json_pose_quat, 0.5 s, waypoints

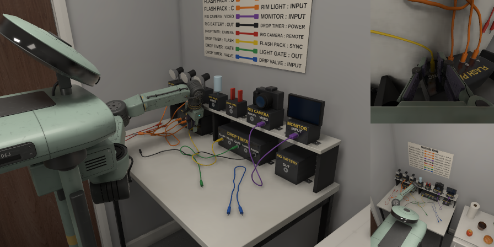R 783 348 54, 18 40 -90, -1 91 41, 23. Base. Camera 4 -787 630, 50 78 -37, 83 -56 -6
{"arm": {"position": [0.783, 0.348, 0.054], "rotation": [0.089, 0.015, 0.974, 0.207], "gripper": 0.023}, "base": [0.000, 0.000, 0.000]}

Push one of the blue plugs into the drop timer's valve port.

{"arm": {"position": [0.740, 0.318, 0.077], "rotation": [0.089, 0.015, 0.974, 0.206]}}
